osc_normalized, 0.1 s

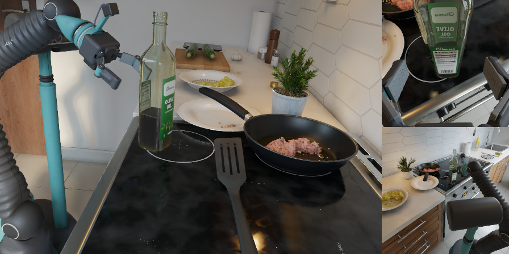R 413 174 1052, 83 29 -48, 33 -94 0, 96. Camera 984 -213 1250, -65 65 -40, 68 73 8

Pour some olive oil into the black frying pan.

[0.076, 0.024, -0.001, 0.013, -0.068, 0.000, -1.00]
